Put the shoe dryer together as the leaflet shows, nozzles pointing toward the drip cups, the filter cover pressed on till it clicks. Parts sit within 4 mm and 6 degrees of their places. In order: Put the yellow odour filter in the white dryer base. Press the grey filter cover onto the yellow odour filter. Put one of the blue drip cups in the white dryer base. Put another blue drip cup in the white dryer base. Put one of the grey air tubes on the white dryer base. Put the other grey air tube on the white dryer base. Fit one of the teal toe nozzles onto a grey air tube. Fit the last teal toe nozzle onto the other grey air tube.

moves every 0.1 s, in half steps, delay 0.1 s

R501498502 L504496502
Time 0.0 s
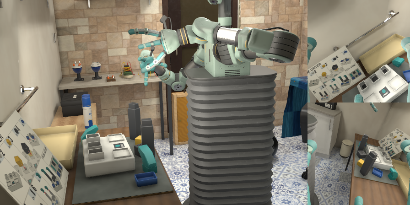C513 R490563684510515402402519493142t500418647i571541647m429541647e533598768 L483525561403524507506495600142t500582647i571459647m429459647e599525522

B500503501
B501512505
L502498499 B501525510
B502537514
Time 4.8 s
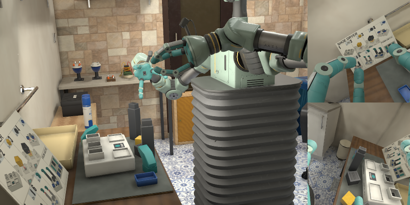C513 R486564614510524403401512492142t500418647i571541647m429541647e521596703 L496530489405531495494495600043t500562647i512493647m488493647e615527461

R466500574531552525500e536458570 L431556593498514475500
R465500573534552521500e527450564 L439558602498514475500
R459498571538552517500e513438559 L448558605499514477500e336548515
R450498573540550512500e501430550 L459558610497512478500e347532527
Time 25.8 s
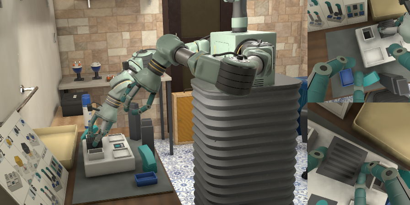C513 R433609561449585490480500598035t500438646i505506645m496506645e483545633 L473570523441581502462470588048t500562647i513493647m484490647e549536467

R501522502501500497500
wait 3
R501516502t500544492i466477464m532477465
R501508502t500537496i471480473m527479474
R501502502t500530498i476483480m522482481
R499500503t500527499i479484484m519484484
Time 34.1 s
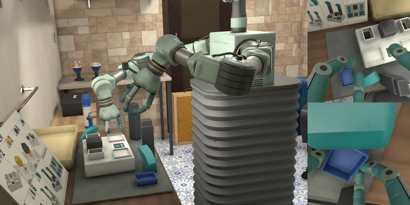C513 R446627611517599497520500598038t500440646i508506647m492506647e482551665 L473570523441581502462470588048t500562647i513493647m484490647e549536467

R503494501t500517500i487490491m514490491
R503474501
R503448501500502500500e499482503
R507422500500514500500i488490492m512490492e496466512
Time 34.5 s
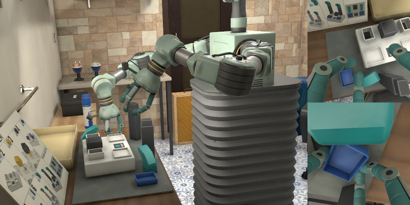C513 R446624611517599497520500598034t500441646i506506646m494506646e482551665 L473570523441581502462470588048t500562647i513493647m484490647e549536467

R511408495500530500500e499462516
R519414485500546500500e499464516
R521424474500558500500
R527448462499564498500
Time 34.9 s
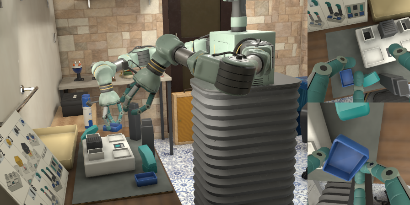C513 R448609609515599493540500591034t500441646i506506646m494506646e482544669 L473570523441581502462470588048t500562647i513493647m484490647e549536467

R528460449499566498500i489489492m511489492
R530474441500566500500
R531488435500566500500
R529498432500564500500
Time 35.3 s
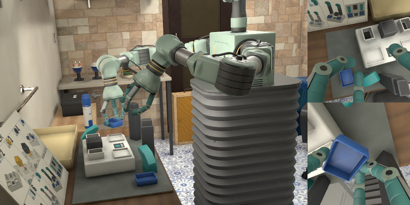C513 R453602599511599488574500567034t500441646i506505646m494505646e482543669 L473570523441581502462470588048t500562647i513493647m484490647e549536467

R527504433499562498500
R525508437499554498500
R519514446500544500500
R513520462498530501500
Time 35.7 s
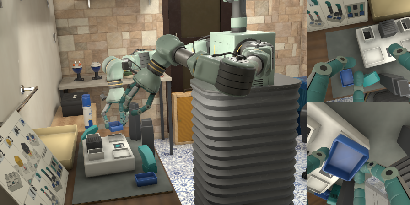C513 R457604586507599484594499535034t500441646i506505646m494505646e481547662 L473570523441581502462470588048t500562647i513493647m484490647e549536467

R510524479498518501500
R505518494
Ri490489492m510489492
hold
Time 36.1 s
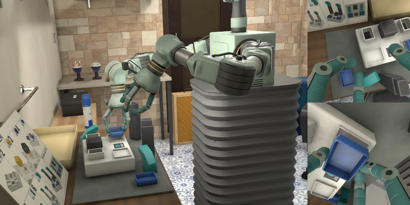C513 R459608582504598483597500524034t500441646i506505646m494505646e482551658 L473570523441581502462470588048t500562647i513493647m484490647e549536467

R502498503500500500500
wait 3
R501498502495502503500
R500502500490504510500i491489493m509489493
R499504503483504514500
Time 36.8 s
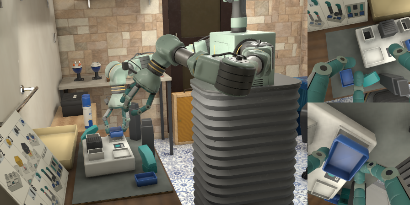C513 R458608582503598482597501523034t500441646i506505646m494505646e482552659 L473570523441581502462470588048t500562647i513493647m484490647e549536467

R502506506480502516500
R505506507482500512500
R505508504488500508500
R504508502
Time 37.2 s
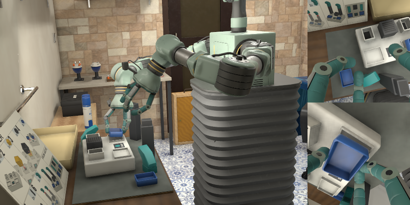C513 R458610582494595471597512522034t500441646i506505646m494505646e483557666 L473570523441581502462470588048t500562647i513493647m484490647e549536467

R503504505
R505502507502500499500
R503500505507500495500
R500500500512500489500
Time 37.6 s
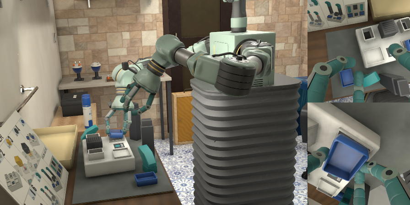C513 R459611583494595470597513521034t500440646i507505646m494505646e484559667 L473570523441581502462470588048t500562647i513493647m484490647e549536467

R498504497519500485500t500516499i492489493m508489493
R497506495520500484500
R498504497517500489500
hold
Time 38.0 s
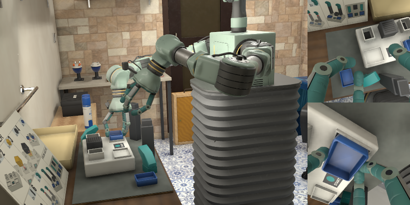C513 R458612582503598481597501522034t500440646i506504646m494504646e482555660 L473570523441581502462470588048t500562647i513493647m484490647e549536467

hold
Ri493490495m507489494
hold
Rt500506501i498496498m502496498
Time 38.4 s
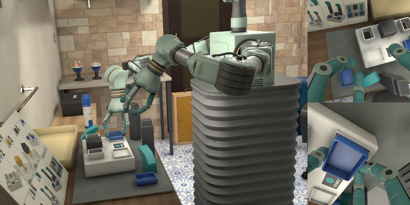C513 R458612582504599484598500522034t500440646i506504646m494504646e482554657 L473570523441581502462470588048t500562647i513493647m484490647e549536467

Rt500491499i503502500m497502500
Rt500490498
Rt500490498i503502500m497503500
Ri503502500m497502500
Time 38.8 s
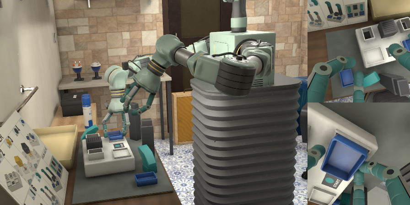C513 R458612582504599484597500522041t500433645i507505645m492505646e482554657 L473570523441581502462470588048t500562647i513493647m484490647e549536467

Rt500499501m497502500
Rt500500501i503501500m497502500
Rt500500501i503501500m497502500
Rt500498500i504501500m496502500
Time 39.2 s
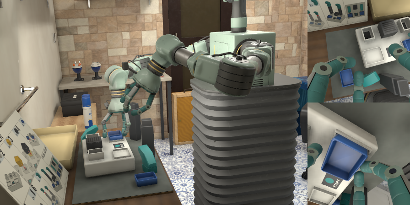C513 R458612582504599484598500522049t500428645i509506645m488508646e482554657 L473570523441581502462470588048t500562647i513493647m484490647e549536467

Rt500498500
Rt500497500i504502500
Ri504503500
Ri504504501
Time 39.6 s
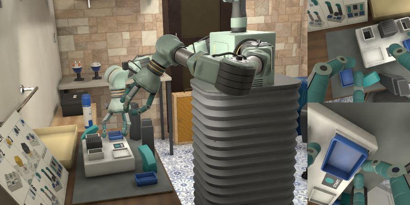C513 R458612582504599484598500522056t500425645i513507644m485509646e482554657 L473570523441581502462470588048t500562647i513493647m484490647e549536467

Ri505504502
Rt500502501i502501502 Lt500504500i499501500m503502500
Rm499500500 Lt500505500
Rt500502501 Lm503502500
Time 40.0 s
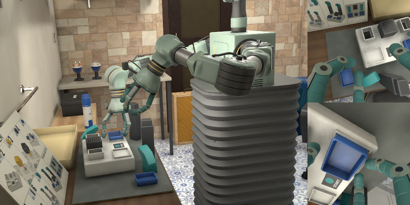C513 R458612582504599484598500522060t500424645i517511646m485510646e482554657 L473570523441581502462470588048t500563647i513493647m484490647e549536467

Lt500504500m503502500
Rt500501500 Lt500504500
Rt500501500 Lt500504500
Lt500504500
hold
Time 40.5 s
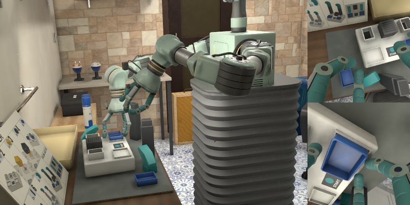C513 R458612582504599484598500522058t500427646i517510646m484510646e482554657 L473570523441581502462470588049t500570647i512493647m488493647e549536467

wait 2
R502474503 L510518493496502498500
R505448507500498500500 L518544480492504496500
R503420522493486505500e496464529 L531576467487506492500
R502410542488472511500e500464560 L538596457482508488500
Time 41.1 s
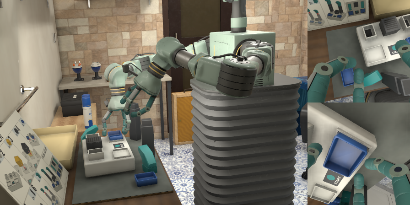C513 R458610582504599483597500522058t500427646i517510646m484510646e482551658 L473572522442581501462472588051t500573647i512493647m488493647e550538466

R498414564482460520500 L542606452480510485500
R497428577483454524500 L542610452479512483500
R497442584484452530500 L541612450480514482500
R496450583488452535500 L538610452482514481500
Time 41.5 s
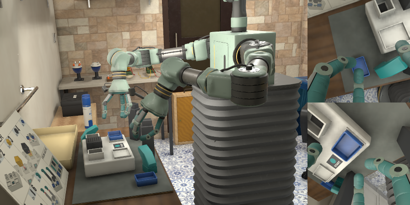C513 R458595590499597476591510540058t500427646i517510646m484510646e483545673 L480590513448585495466484593051t500573647i512493647m488493647e558543463

R496456580491454540500 L534598457487510485500
R497460577497456541500 L526584468489508488500
R497462577502458545500 L516566477
R497464577507460546500 L507550488
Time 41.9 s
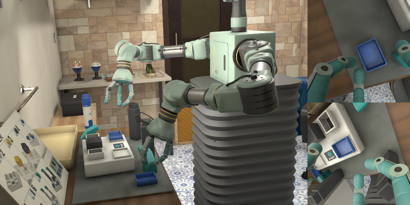C513 R456586605486593467570533563058t500427646i517510646m484510646e488542692 L487611504457590490472497596051t500573647i512493647m488493647e563549462

R497464577514462546500 L501526494499502498500
R496464575520464547500 L500510500
R496464575525468544500
R496464573528472541500
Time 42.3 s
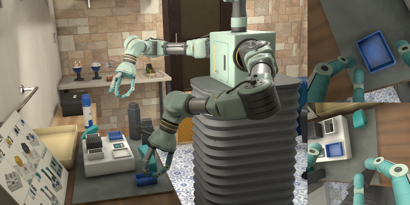C513 R455578620465588467535545582058t500427646i517510646m484510646e496537707 L488619502459591489474500597051t500573647i512493647m488493647e563551462

R497466567528476534500
R497470560525480526500
R498474550521486520500
R498480540515492514500
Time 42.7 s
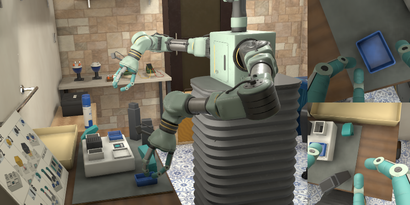C513 R453572633450583474511536593058t500427646i517510646m484510646e503532715 L488620502459591489474500597051t500573647i512493647m488493647e563551462

R500486524508496509500
hold
hold
hold
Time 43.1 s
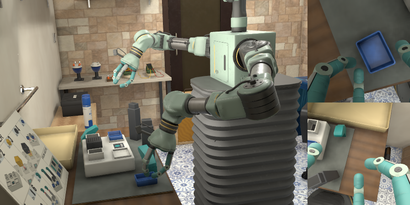C513 R453570639446581478505530595058t500427646i517510646m484510646e506530718 L488620502460591489474500597051t500573647i512493647m488493647e563551462

hold
hold
R503498501 L503496501
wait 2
L496514501498502501500
L490530500498504501500
R502498499 L490538500500504500500
L493530500
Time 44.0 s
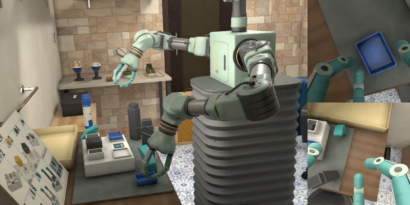C513 R453570639446581478505530595058t500427646i517510646m484510646e506530718 L487622502459591489475501597051t500573647i512493647m488493647e563553463

L498516501501502502500
hold
L502498499
hold
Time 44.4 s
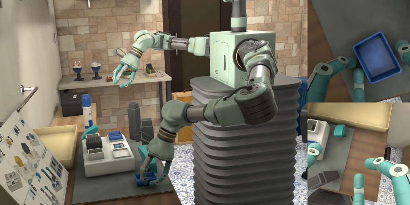C513 R452570638446581478505530595058t500427646i517510646m484510646e506530718 L486626502459591490477500597051t500573647i512493647m488493647e562555463

hold
Lt500486500i496502500m504503500
Lt500485500i495502500m505503500
Lt500487500i495503500m505503500
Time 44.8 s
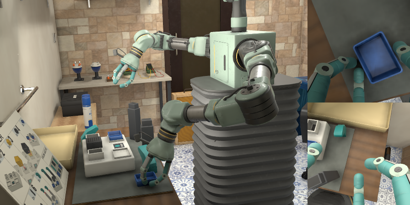C513 R452570638446581478505530595058t500427646i517510646m484510646e506530718 L486626502459590490477500597043t500565647i510494647m490494647e562555463

Lt500496499i499501499m506503499
Lt500493500i496503497m505504497
L501494502t500488500i490507494m509507493
L501474502t500484500i486509491m512510490
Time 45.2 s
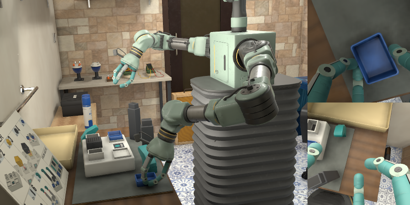C513 R453570638446581478505530595058t500427646i517510646m484510646e506530718 L486626502459590490477500597036t500561646i508495647m494494647e562555463

L499448503500504500500t500484500
L490428507500520500500
L480424514500538500500m511510492
L468430524500554500500i489509493
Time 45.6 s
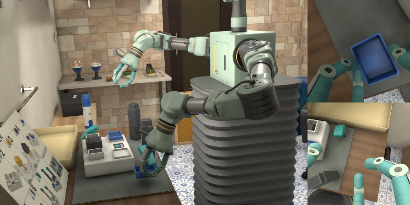C513 R453570638446581478505530595058t500427646i517510646m484510646e506530718 L485617502458591493484500599034t500560646i506495646m494495646e563551462

L460442530500562500500
L454456539500566500500
L453466542500566500500
L453472544500566500500
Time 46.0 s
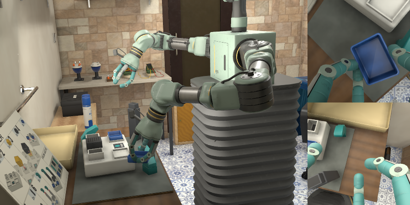C513 R453570638446581478505530595058t500427646i517510646m484510646e506530718 L477608509459591510523500597034t500560646i506495646m494495646e560547463

L453474544500566500500
L453478549500568500500
L453480552500568500500
L453482556500566500500m510511492
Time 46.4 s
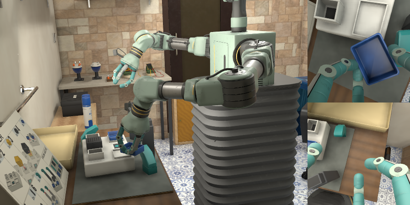C513 R453570638446581478505530595058t500427646i517510646m484510646e506530718 L468604518467591526562500579034t500560646i506495646m494495646e550545466

L452484557501566502500
L452488562501564502500
L455492562501560502500
L462506558498552501500i490510493
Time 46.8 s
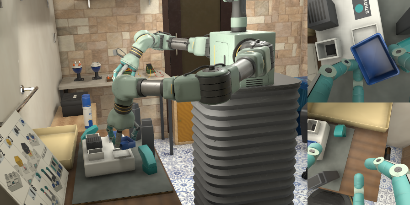C513 R452570638446581478505530595058t500427646i517510646m484510646e506530718 L460602527479591537586499551034t500560646i506495646m494495646e536543475

L470520545498542501500
L482530527498526501500
L493534512
L501524502
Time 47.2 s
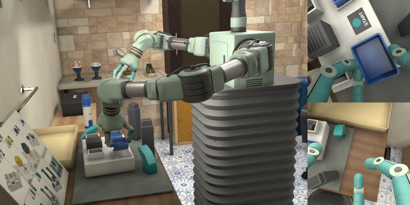C513 R452570639446581478505530595058t500427646i517510646m484510646e506530718 L454605536490591541597500525034t500560646i506495646m494495646e525544484

hold
hold
hold
hold
L504496499502500503500
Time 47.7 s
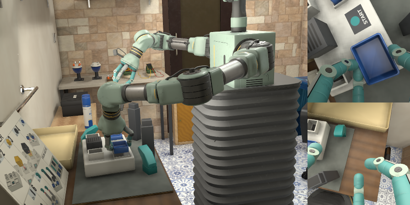C513 R453570639446581478505530595058t500427646i517510646m484510646e506530718 L454608536490591541597500524034t500560646i506495646m494495646e525546485

L509496499508498509500
L511494498513498515500i491510493m509512492
L512494497515498521500
L509496496511500519500
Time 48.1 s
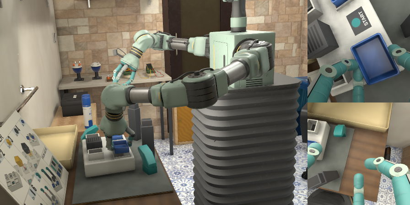C513 R452570639446581478505530595058t500427646i517510646m484510646e506530718 L454608536484588545597505525034t500560646i506496646m494495646e528548482

L506504498506500513500
L503508501
L507508500
L508502497499500498500
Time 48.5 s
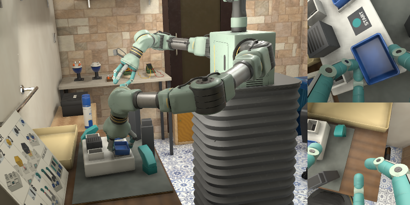C513 R453570638446581478505530595058t500427646i517510646m484510646e506530718 L455609536477584549596511525034t500560646i506496646m494496646e533551479

L504502499497500492500
L501506502493500486500
L498510504490500482500
L498510504490500482500
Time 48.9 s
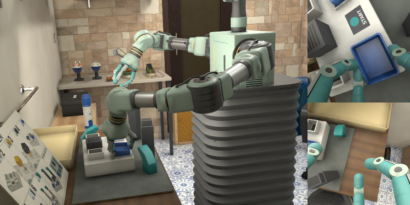C513 R453570638446581478505530595058t500427646i517510646m484510646e506530718 L455610536481586547596508525034t500560646i506496646m494495646e531551480

L498510504492500481500
L499506503493500486500
Li492510494m508512493
hold
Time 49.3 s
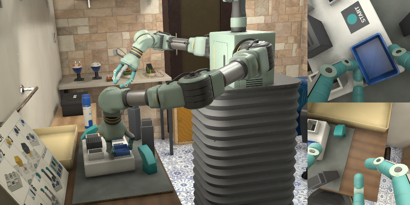C513 R452570638446581478505530595058t500427646i517510646m484510646e506530718 L454612536491590542597498525034t500560646i506496646m494496646e525549485

L503498501
hold
hold
Lt500508499i503498500m497498500
Lt500510498
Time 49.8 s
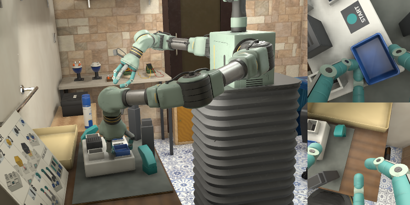C513 R453570639446581478505530595058t500427646i517510646m484510646e506530718 L455612536491591542597498525034t500560646i506496646m494496646e525548485

Lt500510498
Lt500506499i503498500m497498500
Lt500501501i503498500
Lt500500501i503498500m496499500
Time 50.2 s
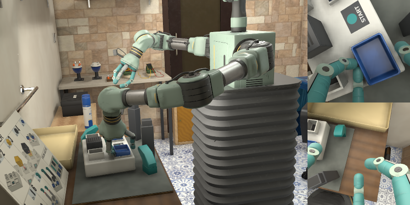C513 R452570639446581478505530595058t500427646i517510646m484510646e506530718 L455612536491591542597498525046t500571645i510494646m492494645e525549486

Lt500500501i503498500m496500500
Lt500502501i504498500m496500500
Lt500502500i504498500m496500499
Lt500503500
Lt500503500m496498500
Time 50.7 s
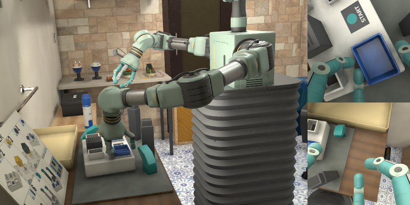C513 R452570639446581478505530595058t500427646i517510646m484510646e506530718 L454612536491591542597498525052t500573646i514491646m489494644e525549486

Lm496496502
Lm495494503
Rt500510501i497498500m497502499 Lm495493503
Rt500512502m495502500
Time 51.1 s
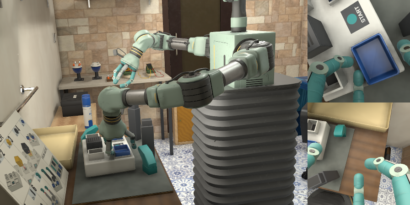C513 R453570639446581478505530595058t500428646i517510646m484510646e506530718 L455612536491591542597498525057t500576646i516490646m487492644e525548486

Rt500513502m495503501 Lm494495503
Rt500512501i497498500m494503502 Lt500499500m493498502
Rt500511501m494504501 Lt500498501i501500501m495500501
Rt500510501m495503501 Lt500498500m496501500
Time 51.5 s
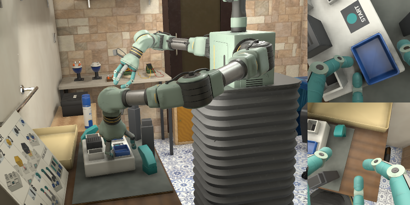C513 R452570638446581478505530595049t500445648i513508647m477513647e506530718 L454612536491591542597498525062t500575646i516490646m481487646e525549486

Rt500508501i499499500m495503500 Lm495502500
Rt500508500m495503500 Lm495502500
Rt500508500m495503500 Lm495502501
Rt500508500m494503500 Lm496500502
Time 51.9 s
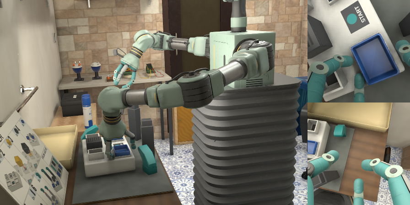C513 R453570639446581478505530595045t500454649i512507647m472516647e506530718 L454612536491591542597498525062t500573646i517490647m478489646e525549486

Rt500507500m494503500 Lm498499502
Rt500507500m494503500 Lm500498501
Rt500507500m494503500 Lm501496501
Rt500507500m495503500 Lm501495501
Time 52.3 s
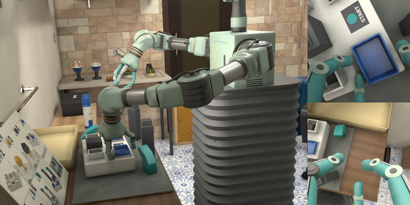C513 R453570639446581478505530595044t500464649i512507647m465520647e506530718 L454612536491591542597498525062t500573646i517490647m478489647e525548486

R505498497t500507500m495503500 Lm501495501
R513500477506494501500t500507499m495503499 L497498499
R526502449509488503500t500508499m495503499 L496496498m498499501
R539504415517480508500t500508499m495503499 L501478487503496501500m495502500
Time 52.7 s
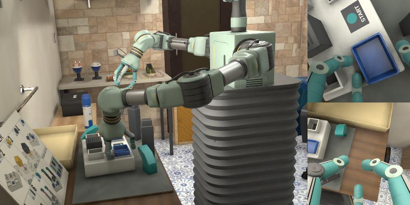C513 R454570636446581478503528596042t500474649i512507647m458524647e505530717 L454612536491591542597498525062t500573646i517490647m481485647e525548486

R548506392524474510500t500507499m497502500 L512456472502490503500m494504500
R554506381530468511500t500508498 L535434452502478506500m497504499
R557506378532464512500 L557426434501468509500m501501500
R559506380534460511500 L570424425503458512500
